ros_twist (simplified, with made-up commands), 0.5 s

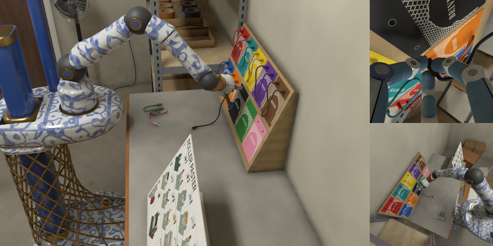R 703 15 181, 55 65 -52, -81 58 -13, 9, tips 0 -14 146, 7 5 146, -14 3 148. Base. Camera 326 -1332 963, 10 81 -57, 99 -13 -1

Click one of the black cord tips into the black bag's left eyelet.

twist: {linear: {x: 0.000, y: 0.000, z: 0.000}, angular: {x: 0.00, y: 0.00, z: 0.00}}
gripper: {position: 0.000}
thumb: {thumb_x: 0.000, thumb_y: 0.000, thumb_z: 0.000}
index: {index_x: 0.000, index_y: 0.000, index_z: 0.000}
middle: {middle_x: 0.000, middle_y: 0.000, middle_z: 0.000}
cmd_vel: {linear: {x: 0.000, y: 0.000}, angular: {z: 0.000}}
